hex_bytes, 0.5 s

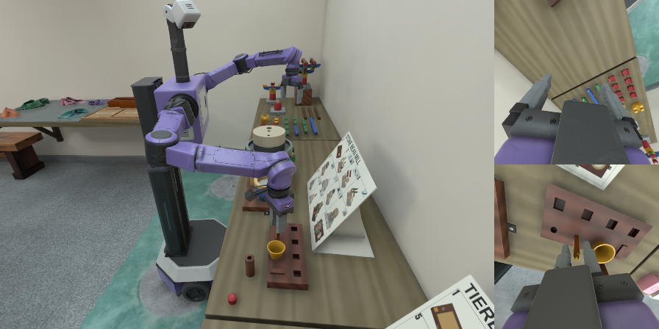R 73 562 631, 0 100 0, 40 0 -91, 27. L 213 351 1343, 0 100 0, -66 0 75, 94. Base. Camera 1434, -2 47 88, 100 4 0

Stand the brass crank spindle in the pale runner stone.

8028067FC800800800FFF800800800800800800008800800800
